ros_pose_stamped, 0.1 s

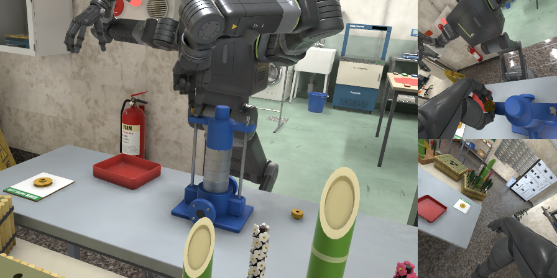R 293 -340 323, 0 0 -100, 100 0 0, 96, tips 15 -12 123, 21 106 124, 4 106 125, -13 107 122, -28 104 102. L 472 187 253, 0 1 -100, 78 63 1, 19, tips 13 -29 124, 24 -63 125, 6 -63 124, -9 -40 64, -21 -40 57. Base. Camera 1181 615 455, -83 -46 -31, -50 86 7
right_pose: {position: {x: 0.2926, y: -0.3402, z: 0.3226}, orientation: {x: -0.707, y: -0.707, z: 0.000, w: 0.001}}
right_gripper: {position: 0.0960}
right_thumb: {thumb_x: 0.0149, thumb_y: -0.0120, thumb_z: 0.1231}
right_index: {index_x: 0.0211, index_y: 0.1056, index_z: 0.1242}
right_middle: {middle_x: 0.0039, middle_y: 0.1063, middle_z: 0.1253}
right_ring: {ring_x: -0.0125, ring_y: 0.1067, ring_z: 0.1216}
right_little: {little_x: -0.0282, little_y: 0.1044, little_z: 0.1022}
left_pose: {position: {x: 0.4718, y: 0.1873, z: 0.2533}, orientation: {x: -0.430, y: -0.903, z: -0.005, w: 0.002}}
left_gripper: {position: 0.0192}
left_thumb: {thumb_x: 0.0130, thumb_y: -0.0288, thumb_z: 0.1239}
left_index: {index_x: 0.0239, index_y: -0.0631, index_z: 0.1251}
left_middle: {middle_x: 0.0060, middle_y: -0.0629, middle_z: 0.1242}
left_ring: {ring_x: -0.0095, ring_y: -0.0403, ring_z: 0.0637}
left_little: {little_x: -0.0210, little_y: -0.0396, little_z: 0.0574}
base: {forward: 0.0000, left: 0.0000, turn_left: 0.000}

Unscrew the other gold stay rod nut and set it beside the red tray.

right_pose: {position: {x: 0.2922, y: -0.3397, z: 0.3228}, orientation: {x: -0.707, y: -0.707, z: 0.000, w: 0.000}}
left_pose: {position: {x: 0.4712, y: 0.1876, z: 0.2540}, orientation: {x: -0.181, y: -0.983, z: -0.001, w: 0.001}}
left_gripper: {position: 0.0042}
left_thumb: {thumb_x: 0.0175, thumb_y: -0.0486, thumb_z: 0.1180}
left_index: {index_x: 0.0219, index_y: -0.0525, index_z: 0.1221}
left_middle: {middle_x: 0.0059, middle_y: -0.0566, middle_z: 0.1214}
left_ring: {ring_x: -0.0095, ring_y: -0.0403, ring_z: 0.0608}
left_little: {little_x: -0.0206, little_y: -0.0406, little_z: 0.0559}
